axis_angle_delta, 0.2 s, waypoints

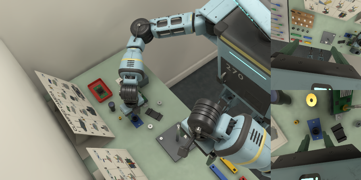R 491 -277 54, 0 0 -100, -100 0 0, 44. L 486 116 405, 0 0 -100, 0 -100 0, 110. Base. Camera 761 294 1208, -26 -50 -83, -81 58 -9

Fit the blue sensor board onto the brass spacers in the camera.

right position: 0.1 0.1 -0.8; rotation: 0.22 -0.97 0.08 0.4
left position: 0.0 0.0 0.0
base: 0.0 0.0 0.0
